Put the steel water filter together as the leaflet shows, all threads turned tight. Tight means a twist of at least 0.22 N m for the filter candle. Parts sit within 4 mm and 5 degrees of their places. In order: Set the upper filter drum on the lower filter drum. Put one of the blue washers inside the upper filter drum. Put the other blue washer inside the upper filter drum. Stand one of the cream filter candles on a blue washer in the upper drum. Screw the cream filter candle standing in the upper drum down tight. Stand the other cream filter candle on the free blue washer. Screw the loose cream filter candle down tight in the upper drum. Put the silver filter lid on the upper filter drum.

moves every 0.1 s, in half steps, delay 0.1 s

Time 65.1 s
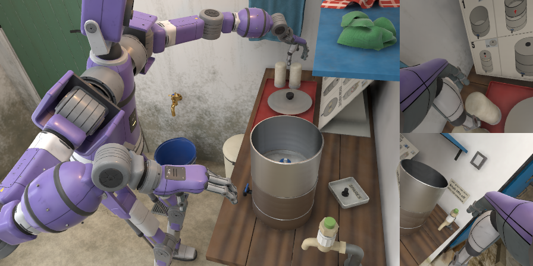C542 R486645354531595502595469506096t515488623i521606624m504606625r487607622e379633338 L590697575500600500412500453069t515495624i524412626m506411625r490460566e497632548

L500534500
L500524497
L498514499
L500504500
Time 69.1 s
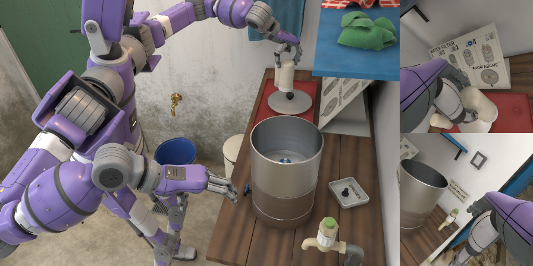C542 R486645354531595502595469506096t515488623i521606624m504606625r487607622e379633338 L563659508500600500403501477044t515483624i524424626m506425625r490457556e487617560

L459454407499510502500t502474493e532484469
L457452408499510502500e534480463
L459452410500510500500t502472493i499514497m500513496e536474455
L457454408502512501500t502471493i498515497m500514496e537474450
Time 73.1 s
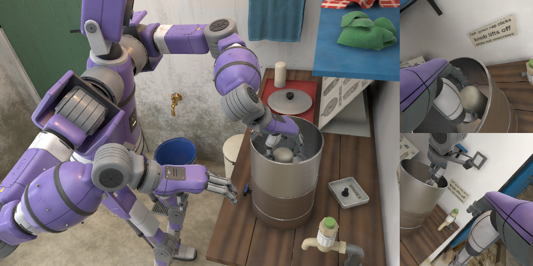C542 R486645354531595502595469506096t515488623i521606624m504606625r487607622e379633338 L536662397501600500404501474044t514483624i523424625m506425625r490457556e505608466

L500508500e503514500
L500506500500498500500
hold
hold
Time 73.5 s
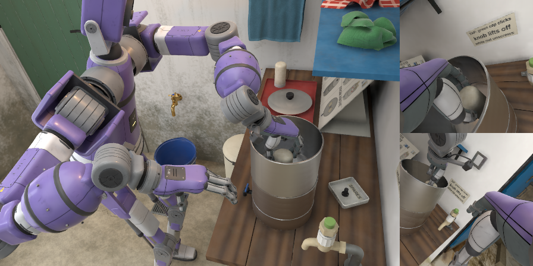C542 R486645354531595502595469506096t515488623i521606624m504606625r487607622e379633338 L536663397501600500404501473043t514483624i523424625m506425625r490457556e506610466

hold
Ri501500500r500492501
Ri502500500m501500500r500462496
Rm502500500r502438471
Ri502500500m502500500r502449450
Rr503475455
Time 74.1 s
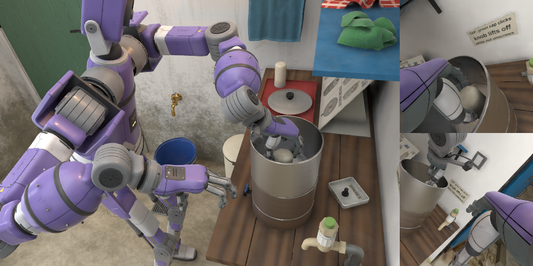C542 R486645354531595502595469506096t515488623i523605624m505606625r487564614e379633338 L536663397501600500404501473043t514483624i523424625m506425625r490457556e506611466

Rr501496475
hold
Rr500501496
Rt500505501i500491501m500494500
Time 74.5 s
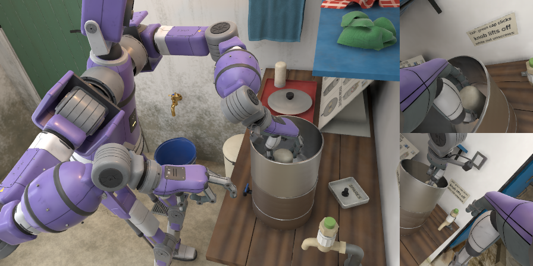C542 R486645354531595502595469506096t515488623i524605624m506606625r490540568e379633338 L536663397501600500404501473043t514483624i523424625m506425625r490457556e506610466

Rt500511501i500486501m500489500
Rt500511501i500487500m500488500 L500508500502526501500
Rt500512500i500489500m500488500 L500508500500570503500
Rt500512500i500490500m500488500 L500508500500602503500e534498592
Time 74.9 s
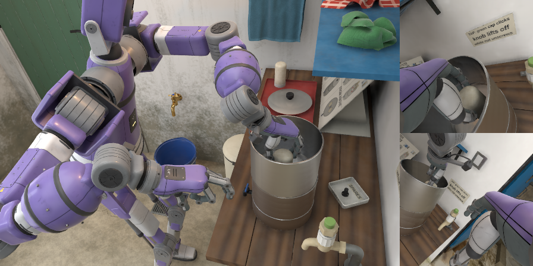C542 R486645354531595502595469506081t515498624i524592625m506596625r490540566e379633338 L536663397501600500402501479043t514483624i523424625m506425625r490457556e506610468

Rt500511500i500495500m500489500 L499508502502612501500t503470492i499515497m500514495e530504594
Rt500505500i500496500m500495500 L497508500500590500500t501484497i499508499m500507498e520508572
Rt499500500i500499500m501500500 L497508500500544500500t499500500i499500500m500500501
Rt500507500i499495500m500497500r500500499 Lt499501500i500499500m500499500
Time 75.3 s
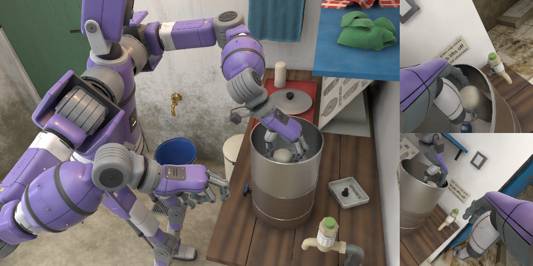C542 R486645355531595502595469506058t515510624i524583625m506583625r490540566e379633338 L537663397501600500412500548044t515483624i524423625m506425625r490457556e512611485

Rt500502500i500499500m500498500r500499500 Lt500502500i500499500m500499500
Rt501506500i500497500m500496500r500500499 Lt500502500i500499500m500499500
Rt500499500i500502500m500500499r500500501 Lt500503500i500498500m500498500
Rm500501500 Lt500503500i500497500m500497500
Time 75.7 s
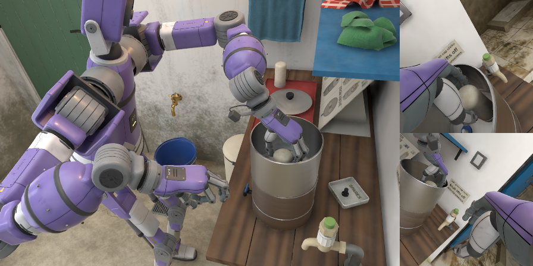C542 R486645354531595502595469506051t515514624i524580625m506581625r490540566e379633338 L536664397501600500415500553049t514485624i523421625m505422625r490457556e513611486

Ri500502500
Li500499500m500499500
R508500507500498500500t500499500 L500492500i500502500r500502504
R520500517500496503500 L500478500500502500500t501500500m501500500r500501505
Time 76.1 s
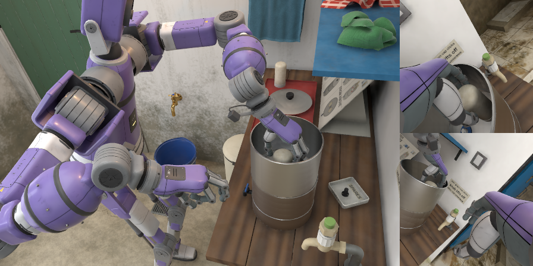C542 R486645354531595502595469506054t515513624i524581625m506582625r490540567e379633338 L536664397500600500415500553054t514488624i523418625m505419625r490457556e513611486

R538500533499492507500 L499466507498504499500t501493500i500505500m501505500r500503510
R559500548499488510500 L497462519497508495500t501488500i500510500m501511500r500502507
R573500560498486511500 L494462537492514491500t501496500i500502500m500502500
R577500566498486511500 L489462556489522485500t501483497i500508499m500508498r500500499
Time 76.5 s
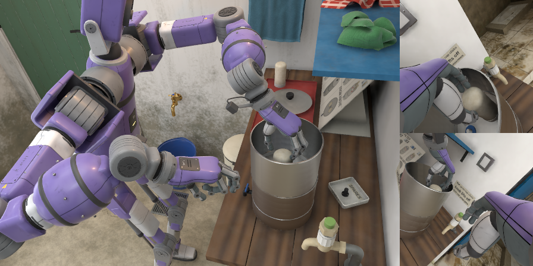C542 R493645361526596503596473511054t515512624i524581625m506582625r490540567e389624333 L536657399502600499417502556043t515482624i523424625m506425625r490460565e513608489

R577500566498486511500 L485468569486526483500t500498500i500504500m500504500r500500501
R577500566498486511500e614422505 L486476572485528484500t500499500i500504500r500500501e493502613
R577502566498484511500e615426517 L486484572483528486500t500496500i500503500m500502500r500500501
R580502566495484512500 L484490574482528484500t502479495i499510498m499509497r500500497
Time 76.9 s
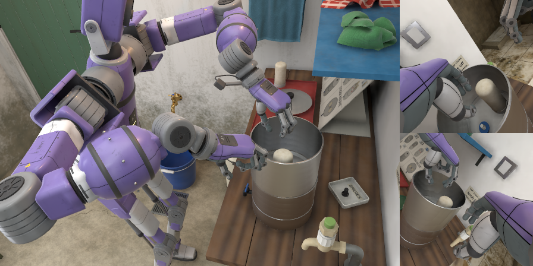C542 R510646375517599504596483522054t515512624i524581625m506582625r490540567e413606331 L533650412513598488429518569030t515475624i523430625m506431625r490460566e513608511

R579508565495484512500 L484496574480528486500t500499500i500501500m500502500r500499500
R577512566495482512500 L484498574480528486500t499508502m500497501r500500501
R571524558497482510500 L484502574481528489500i501495501
R562536548497484510500 L486506572479528490500
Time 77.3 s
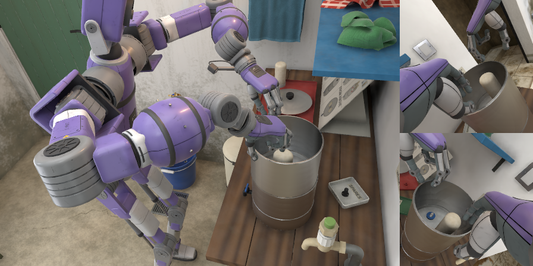C542 R526647389506600502594493534054t515512624i524581625m506582625r490540567e438595339 L530648427520593470448536577021t516469623i523433625m506434625r490460566e506614536

R544546532496488507500e562508532 L489506562481524492500t500502500
R525554516497490503500e537512518 L492504546485518493500
R512554505 L495502527490512497500
R501544498500498500500
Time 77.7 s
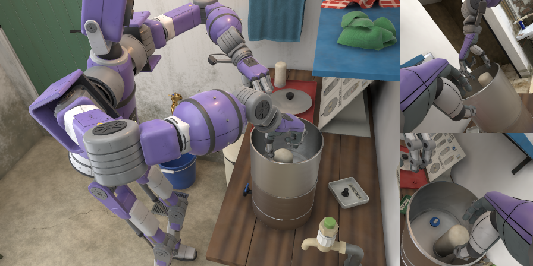C542 R536657397500600500590500544054t515512624i524581625m506582625r490540567e453596346 L528649440521587454465550579029t515475624i524431625m506431625r490460566e493618554

R500528497 L502500501
R501514498
R500504500
hold
